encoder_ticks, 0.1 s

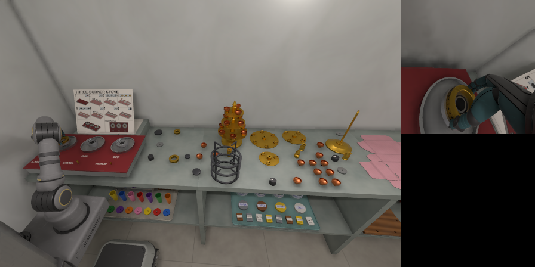R joints -5 35 44 88 -54 34 43, 503 340 978, 3 1 -100, 87 50 3, 68, tips 13 1 105, 18 82 106, 3 81 105. Torso joints 533. Base. Camera -296 -656 1678, 78 9 -61, 9 -100 -4
1988,2446,2552,3053,1435,2439,2539,68,13,1,105,18,82,106,3,81,105,533,0,0,2048

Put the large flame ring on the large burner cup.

1988,2444,2551,3055,1435,2437,2540,71,13,-2,105,18,84,106,3,83,105,533,0,0,2048
